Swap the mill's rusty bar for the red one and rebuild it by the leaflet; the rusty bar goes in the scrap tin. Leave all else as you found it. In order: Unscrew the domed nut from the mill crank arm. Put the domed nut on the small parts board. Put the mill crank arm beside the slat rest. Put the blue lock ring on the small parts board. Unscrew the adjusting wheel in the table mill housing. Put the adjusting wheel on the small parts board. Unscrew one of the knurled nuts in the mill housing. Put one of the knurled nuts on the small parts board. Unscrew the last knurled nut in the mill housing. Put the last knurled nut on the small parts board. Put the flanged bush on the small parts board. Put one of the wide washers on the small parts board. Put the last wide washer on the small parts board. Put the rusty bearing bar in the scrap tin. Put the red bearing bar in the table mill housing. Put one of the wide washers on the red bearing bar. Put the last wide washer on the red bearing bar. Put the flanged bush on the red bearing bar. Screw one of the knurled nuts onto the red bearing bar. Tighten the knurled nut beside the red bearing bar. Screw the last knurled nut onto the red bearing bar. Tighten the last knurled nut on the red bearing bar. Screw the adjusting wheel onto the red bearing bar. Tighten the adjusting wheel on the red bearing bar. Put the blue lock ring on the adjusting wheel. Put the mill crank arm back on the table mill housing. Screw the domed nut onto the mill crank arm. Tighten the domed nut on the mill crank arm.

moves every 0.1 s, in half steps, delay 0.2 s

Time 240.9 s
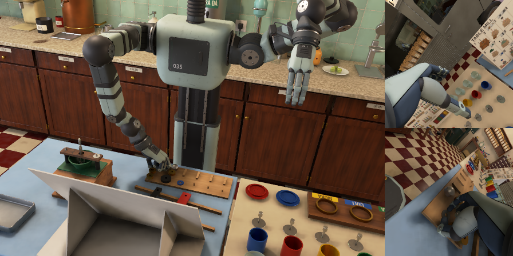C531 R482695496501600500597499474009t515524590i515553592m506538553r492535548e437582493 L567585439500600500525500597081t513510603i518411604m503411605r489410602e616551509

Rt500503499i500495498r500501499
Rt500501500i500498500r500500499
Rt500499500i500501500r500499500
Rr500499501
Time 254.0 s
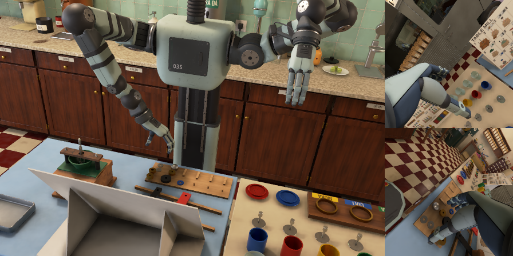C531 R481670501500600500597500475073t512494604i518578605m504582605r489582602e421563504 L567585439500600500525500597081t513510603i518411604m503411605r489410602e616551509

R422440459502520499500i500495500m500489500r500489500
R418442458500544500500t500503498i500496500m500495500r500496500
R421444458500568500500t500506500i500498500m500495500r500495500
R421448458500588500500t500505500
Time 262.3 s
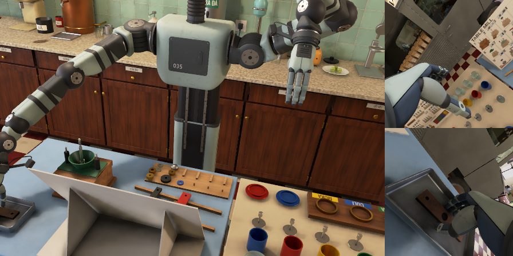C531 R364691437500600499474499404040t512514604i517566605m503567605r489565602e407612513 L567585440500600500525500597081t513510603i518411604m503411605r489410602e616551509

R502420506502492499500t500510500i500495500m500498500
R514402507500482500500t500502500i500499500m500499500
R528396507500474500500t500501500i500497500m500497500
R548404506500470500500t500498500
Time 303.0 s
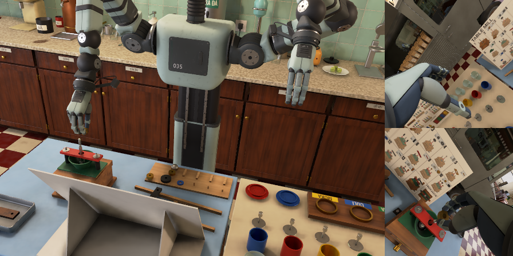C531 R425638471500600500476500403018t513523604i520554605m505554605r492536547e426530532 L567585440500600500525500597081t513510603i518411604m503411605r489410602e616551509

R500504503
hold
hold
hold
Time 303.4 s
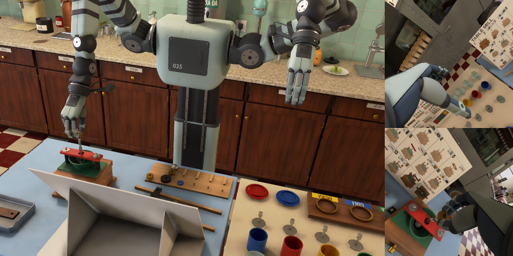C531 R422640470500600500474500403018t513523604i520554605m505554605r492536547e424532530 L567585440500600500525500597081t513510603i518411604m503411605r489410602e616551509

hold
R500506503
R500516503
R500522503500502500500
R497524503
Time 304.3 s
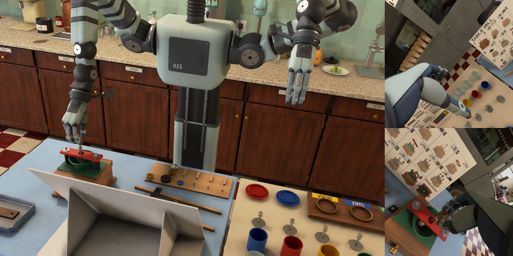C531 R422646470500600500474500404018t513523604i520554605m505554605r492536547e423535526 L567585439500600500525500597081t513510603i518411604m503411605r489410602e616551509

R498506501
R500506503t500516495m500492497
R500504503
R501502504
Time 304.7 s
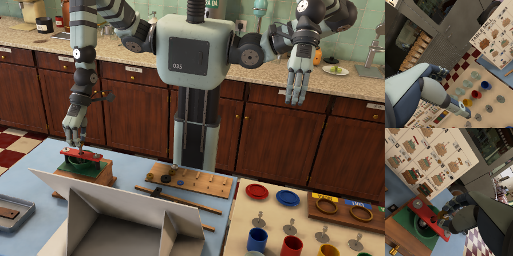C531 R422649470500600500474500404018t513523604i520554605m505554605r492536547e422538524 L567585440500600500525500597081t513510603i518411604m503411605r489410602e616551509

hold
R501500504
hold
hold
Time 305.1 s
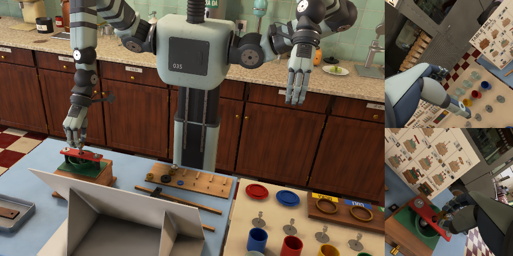C531 R422649470500600500474500404018t512523604i520553605m505554605r492536547e422538524 L567585440500600500525500597081t513510603i518411604m503411605r489410602e616551509

R500502503
R498504501
hold
hold
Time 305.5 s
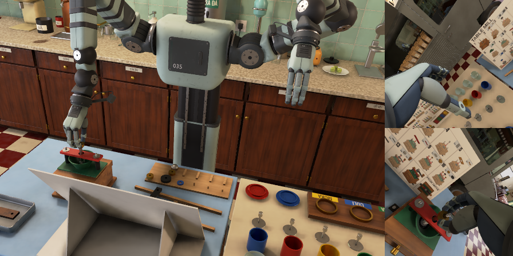C531 R422650470500600500474500404018t512523604i520553605m505554605r492536547e422538523 L567585440500600500525500597081t513510603i518411604m503411605r489410602e616551509

hold
R498512504
R498524504
R500524503
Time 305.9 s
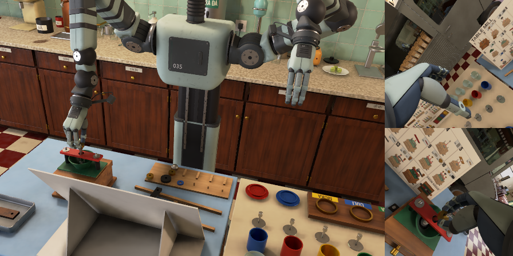C531 R422650470500600500474500404018t512523604i520553605m505554605r492536547e422538523 L567585440500600500525500597081t513510603i518411604m503411605r489410602e616551509

R500520503
R500516503
R500512503
R498506501
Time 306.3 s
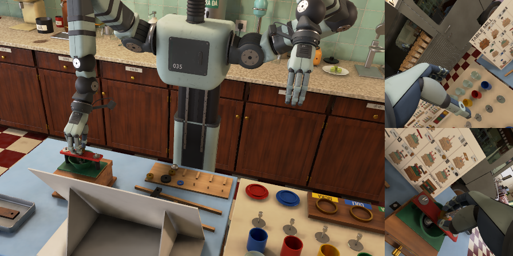C531 R422656470500600500474500404018t512523604i520553605m505554605r492536547e420543519 L567585439500600500525500597081t513510603i518411604m503411605r489410602e616551509

hold
hold
hold
hold
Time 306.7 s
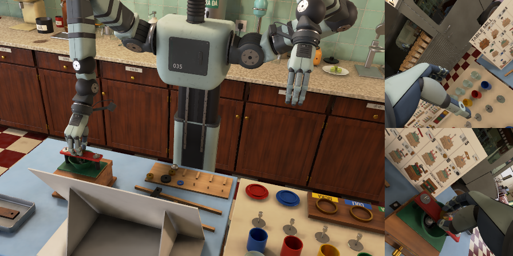C531 R422657470500600500474500404018t512523604i520553605m505554605r492536547e420543519 L567585440500600500525500597081t513510603i518411604m503411605r489410602e616551509

Rt501508498i499497499m500496498
Rt500501500i500500501m500500501
Rt500499500i500501500m500501500
hold
R498502504t500499500i500501500m500501500
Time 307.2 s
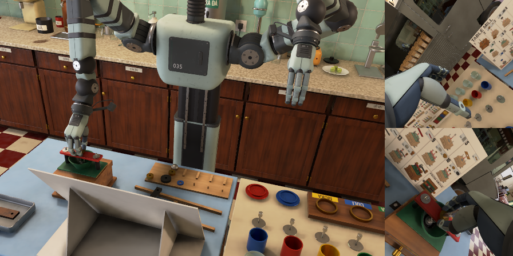C531 R422657470500600500474500404020t512522605i520554606m505555605r492536547e420543519 L567585440500600500525500597081t513510603i518411604m503411605r489410602e616551509

Ri500502500m500502500
Rt500496500i500506500m500506501
Rt500493500i500507500m500510501r500499504
Rt501495500m501511500
Rm501507500r500499504
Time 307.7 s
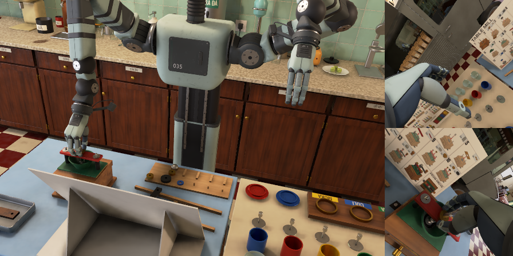C531 R422657470500600500474500404023t512520605i520557605m505556605r492536547e420543519 L567585440500600500525500597081t513510603i518411604m503411605r489410602e616551509

Rm501501500r500499505
Ri500501500m500498500
R500488503r500500504
R500468503r500500502
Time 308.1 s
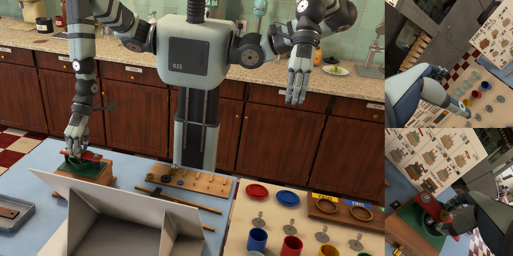C531 R422657470500600500474500404036t513516605i520562605m505566605r492534552e420544519 L567585440500600500525500597081t513510603i518411604m503411605r489410602e616551509

R501446502m500499500
R501424502
R524428509500492500500
R561456521500482500500
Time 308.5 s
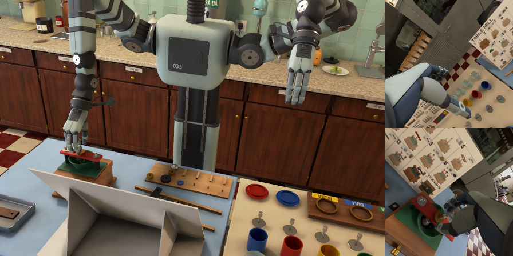C531 R422651470500600500474500404035t513515605i520563605m505564605r492534555e422539523 L567585439500600500525500597081t513510603i518411604m503411605r489410602e616551509

R590486527500470500500
R599508528500458500500
R599522531500448500500
R596532530500442500500
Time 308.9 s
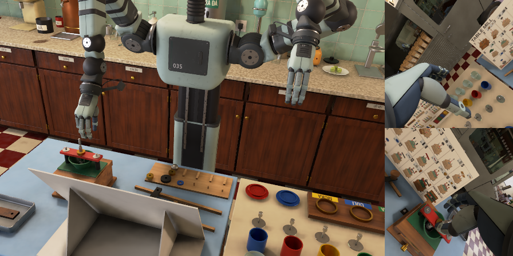C531 R434641473500600500486500401035t513515605i520563605m505563605r492534555e428530530 L567585440500600500525500597081t513510603i518411604m503411605r489410602e616551509

R592540529500436497500
R589548528500430497500
R586554528499428498500
R583558528499430498500
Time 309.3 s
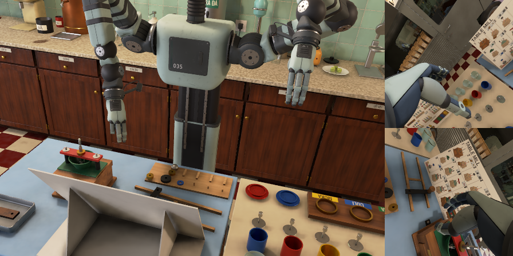C531 R458649480500600500536501407035t513515605i520563605m505563605r492534555e425539520 L567585440500600500525500597081t513510603i518411604m503411605r489410602e616551509

R582562527499432498500
R579564526500434500500
R578566525500440500500
R578566525499448498500
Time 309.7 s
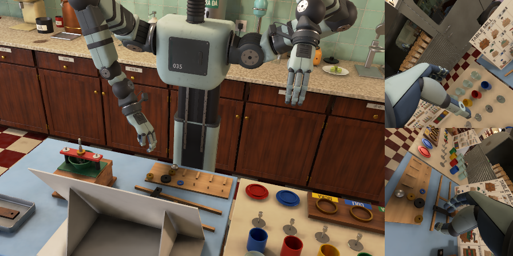C531 R477663485500600500578500437035t513515605i520563605m505563605r492534555e427554506 L567585440500600500525500597081t513510603i518411604m503411605r489410602e616551509

R565566523499458498500
R547562517500472500500
R529554512500484500500
R511540506500492500500
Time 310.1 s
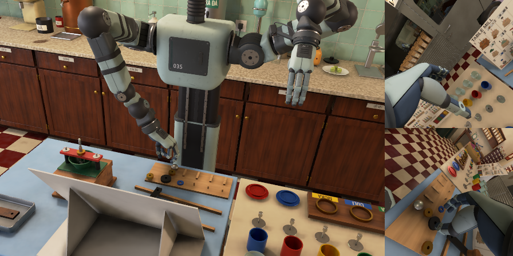C531 R491675489500600500594500467035t513515605i520563605m505563605r492534555e436565497 L568585439500600500525500597081t513510603i518411604m503411605r489410602e616551509

R498524504
hold
hold
R500498503
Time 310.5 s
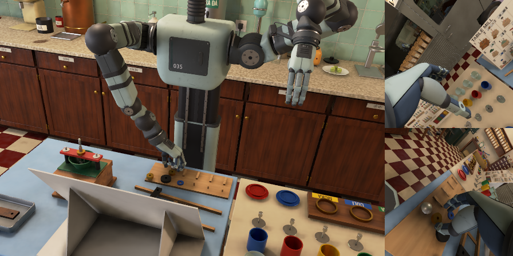C531 R495685490500600500597500474035t513515605i520563605m505563605r492534555e440574494 L567585440500600500525500597081t513510603i518411604m503411605r489410602e616551509

hold
R498506501
R498518501
R497524503
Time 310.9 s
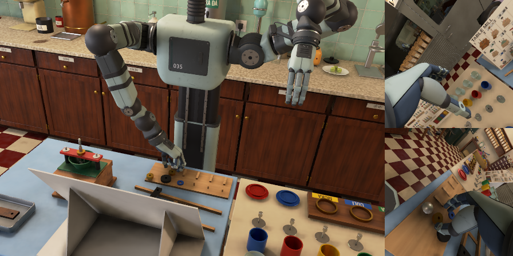C531 R495685490500600500597500474035t513515605i520563605m505563605r492534555e440575493 L568585440500600500525500597081t513510603i518411604m503411605r489410602e616551509

R497522503
R500516503
hold
hold
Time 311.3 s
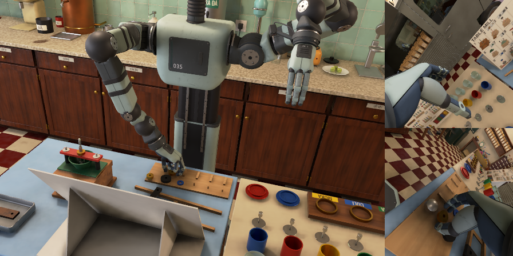C531 R495690490500600500597500474035t513515605i520563605m505563605r492534555e440579493 L567585439500600500525500597081t513510603i518411604m503411605r489410602e616551509

hold
Rt500504500i500496500m500496500
Rt500505500i500495500m500495500
Rt500505500i500495500m500495500
Rt500505500i500495500m500495500
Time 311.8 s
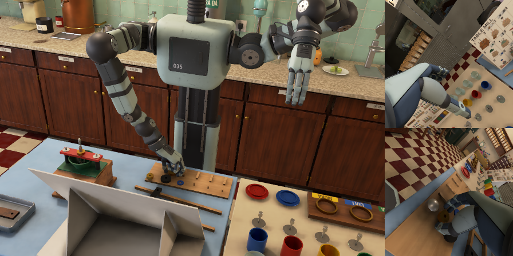C531 R495690490500600500597500474032t513517605i520561605m505562605r492534555e440580492 L567585440500600500525500597081t513510603i518411604m503411605r489410602e616551509

Rt500504500i500495500m500495500
Rt500505500i500495500m500495500
Rt500502500i500494500m500495500
Ri500499499m500499499
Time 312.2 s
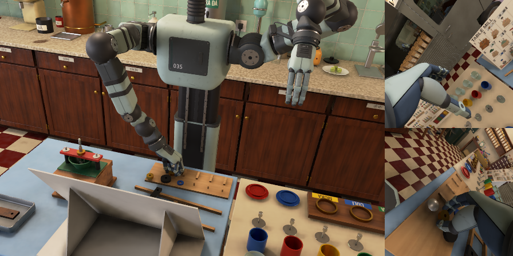C531 R495690490500600500597500474021t513522605i520555606m505556606r492534555e440580492 L567585440500600500525500597081t513510603i518411604m503411605r489410602e616551509

Rt500508498i499497499m500497498r500500499
Rt501515496i499495498m500495497r500500497
Rt501517494i499493498m500493497
Rt501516495
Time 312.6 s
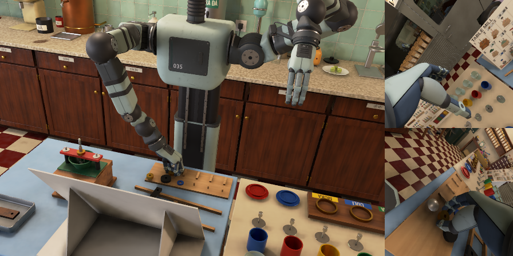C531 R495690490500600500597500474019t513522605i520554605m505555605r492534555e440580492 L567585440500600500525500597081t513510603i518411604m503411605r489410602e616551509

R498492501i499492497m499491497r500500498
R498482501r500500498
R496468501500498500500r500500498
R490452501499494498500
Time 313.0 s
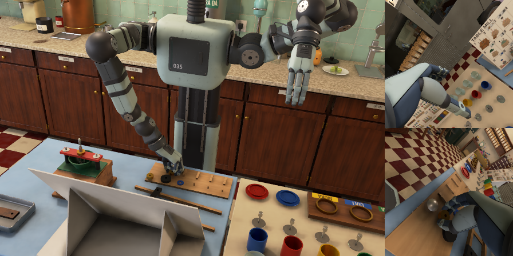C531 R495689490500600500597500474017t513524604i520553605m505555605r492534552e440579493 L567585440500600500525500597081t513510603i518411604m503411605r489410602e616551509

R473438497499488498500i498493498r500500498
R447432491500480500500
R427428487500468500500
R417428485502460499500i499492498r500501498
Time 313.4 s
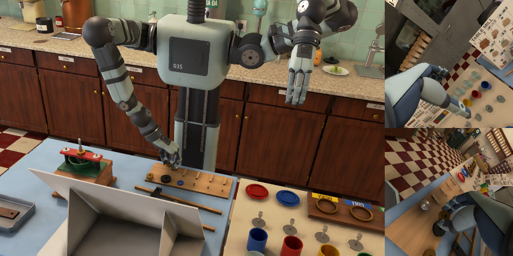C531 R491678489500600499598500481017t513524604i520553605m505554605r492534550e438570495 L568585440500600500525500597081t513510603i518411604m503411605r489410602e616551509

R415428484502454499500
R415428484500446500500
R413428483500442500500
R412432481500438500500r499501499
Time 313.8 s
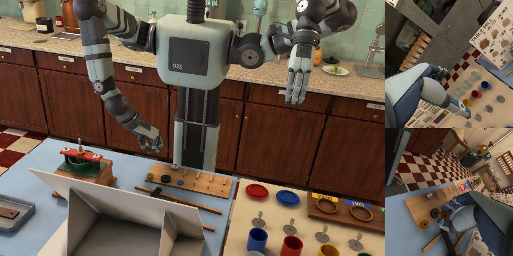C531 R473663486500600500599500512017t513524604i520553605m505554605r492535548e430554504 L567585440500600500525500597081t513510603i518411604m503411605r489410602e616551509

R409436481500436500500
R405442482500436500500
R399448482500436500500
R396454479500438500500
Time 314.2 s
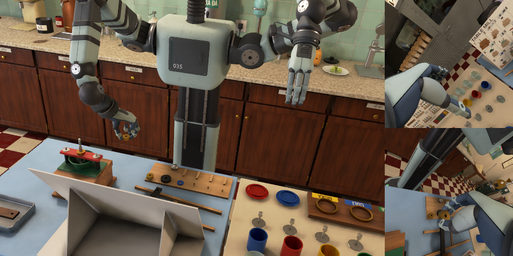C531 R451646482500600500580500560017t513524604i520553605m505554605r491536547e431545510 L567585440500600500525500597081t513510603i518411604m503411605r489410602e616551509

R395464480501442502500
R392474480501444502500
R392490480500450500500
R395510480500458500500
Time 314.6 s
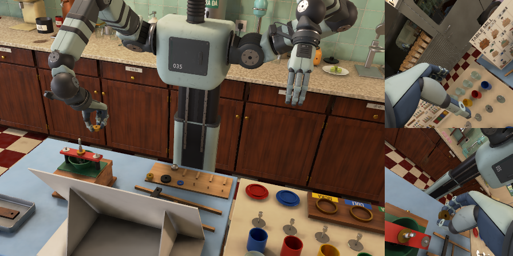C531 R431638478500600500551500586017t513524604i520553605m505554605r491536547e434546508 L567585440500600500525500597081t513510603i518411604m503411605r489410602e616551509

R416534486498466501500e490570464
R448558492498474501500e494576463
R476562497498484501500e498568470
R493548501
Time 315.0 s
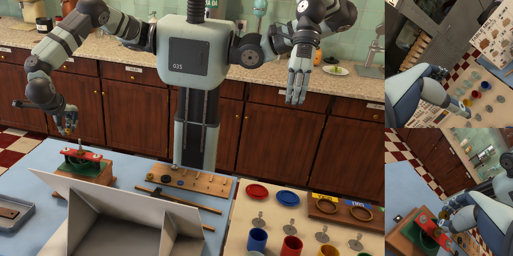C531 R411643474500600500523500597017t513524604i520553605m505554605r491536547e433557502 L567585440500600500525500597081t513510603i518411604m503411605r489410602e616551509

R500528506500498500500
hold
R500500503
hold
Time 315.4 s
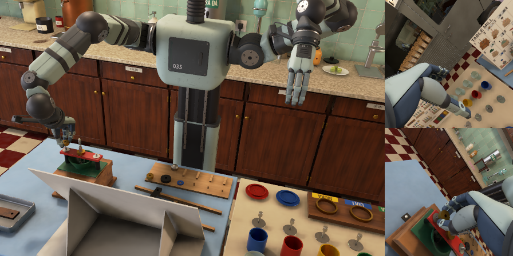C531 R409652473500600500517499598017t513524604i520553605m505554605r491536547e433567498 L567585439500600500525500597081t513510603i518411604m503411605r489410602e616551509

hold
R497502503
hold
R498504504
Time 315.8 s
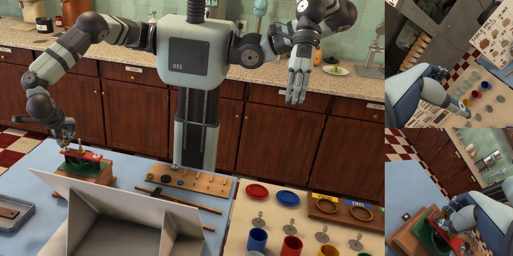C531 R409652473500600500518500598017t513524604i520553605m505554605r491536547e433567498 L567585440500600500525500597081t513510603i518411604m503411605r489410602e616551509

R498508504
R498508504
R500508503
hold
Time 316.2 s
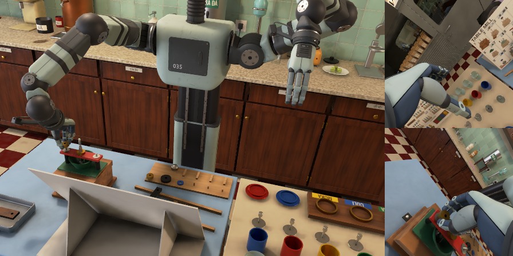C531 R409653473500600500518500598017t513524604i520553605m505554605r491536547e432568497 L567585440500600500525500597081t513510603i518411604m503411605r489410602e616551509

R500502503
hold
hold
R500502503
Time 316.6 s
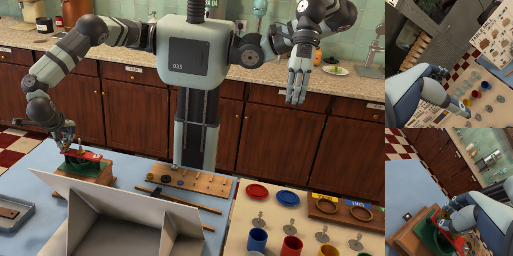C531 R409654473500600500518500598017t513524604i520553605m505554605r491536547e432569497 L567585440500600500525500597081t513510603i518411604m503411605r489410602e616551509

R500506503498502501500
R500506503500516500500
R500502503500534500500
R498502501500564500500
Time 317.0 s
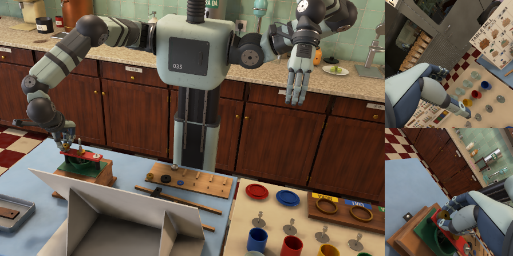C531 R409655473500600500523500597017t513524604i520553605m505555605r491536547e431569498 L568585440500600500525500597081t513510603i518411604m503411605r489410602e616551509

R498502501498592501500t500515496
R498502501498606501500
R501502502500610500500
R500502500500610500500
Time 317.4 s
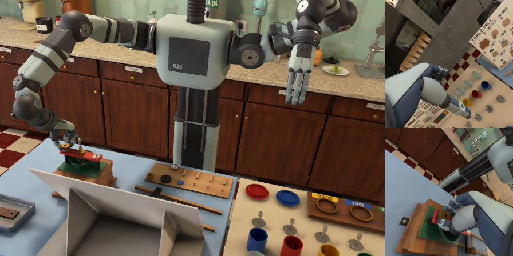C531 R409655474500600500568500574017t512524604i520553605m505555605r491536547e419568504 L567585440500600500525500597081t513510603i518411604m503411605r489410602e616551509

R500502500500608500500
R502502499498608501500
R502504499498610501500e460464575
R500502500500610500500
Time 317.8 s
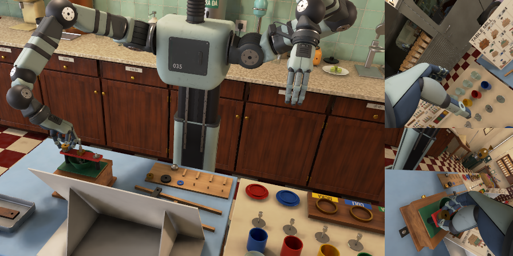C531 R409655474500600500600500491017t512524604i520553605m505555605r491536547e403561521 L567585440500600500525500597081t513510603i518411604m503411605r489410602e616551509

R500502500500608500500
R500504500501608502500
R500502500501608502500
R500502500501610502500
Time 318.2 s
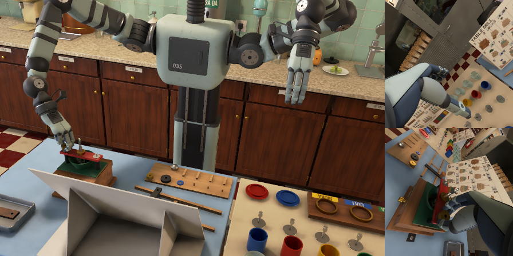C531 R409655474500600500569500428017t512523605i520552605m505554605r491536547e398555533 L567585440500600500525500597081t513510603i518411604m503411605r489410602e616551509

R498504501500608503500
R497504503500600503500e526482475
R498502504501590502500
R497502505501586502500e558482433
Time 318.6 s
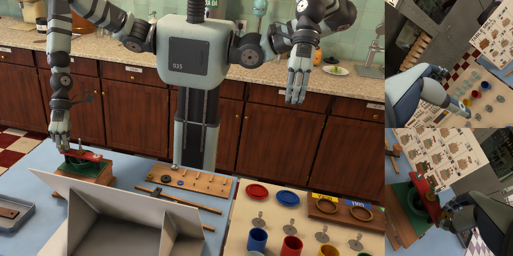C531 R409655473500600500496500400017t511523605i520552605m505554605r491536547e400549538 L567585440500600500525500597081t513510603i518411604m503411605r489410602e616551509

R495504504500582503500t503516495i499494498m500492497
R497502505500580503500
R497502505501586502500
R495504504501594502500
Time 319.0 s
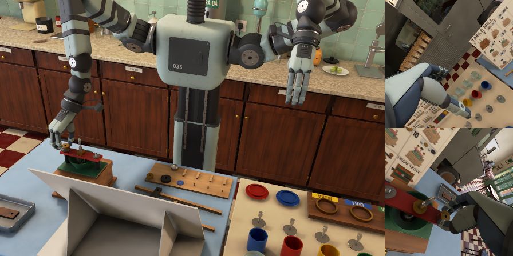C531 R409655473501600500437500422017t512523605i520552605m505554605r491536547e411546525 L567585439500600500525500597081t513510603i518411604m503411605r489410602e616551509

R495502504501602502500
R495502504501606502500
R494502502501608502500
R494502502501608502500
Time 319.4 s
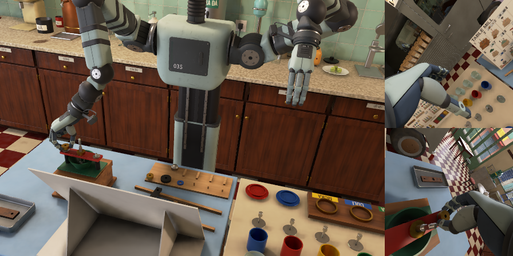C531 R409655473501600500401500483017t512523604i520552605m505554605r491536547e428548510 L568585440500600500525500597081t513510603i518411604m503411605r489410602e616551509

R495502504501608502500
R495502504501608502500
R495502504501608502500e515562468
R495500504498608501500e520556469
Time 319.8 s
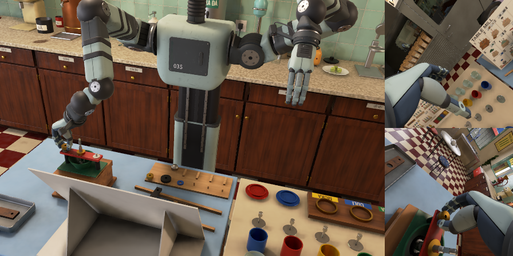C531 R409655473500600500420500560017t512523604i520552605m505554605r491536547e433557501 L568585440500600500525500597081t513510603i518411604m503411605r489410602e616551509

R497500503498608501500e511556477
R496500501498608501500e494560484
R496500501500608500500t504516495e476554494
R496502501500606500500e450536509
